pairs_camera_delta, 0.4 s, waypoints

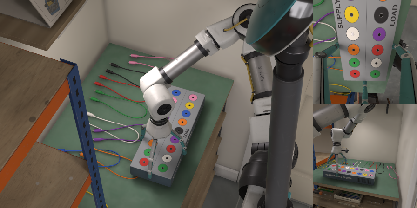R 7 179 1669, -1 65 76, 65 59 -49, 166, tips 0 -90 200, 76 50 200, -76 44 202. Base. Camera 1486, -1 -61 -79

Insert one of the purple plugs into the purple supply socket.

position x=+19 y=-4 z=-14 rotation rx=-1.6 ry=-2.3 rz=-2.3 grip=-16 thumb thumb_x=+0 thumb_y=+46 thumb_z=+6 index index_x=-59 index_y=-39 index_z=+4 middle middle_x=+58 middle_y=-34 middle_z=+2
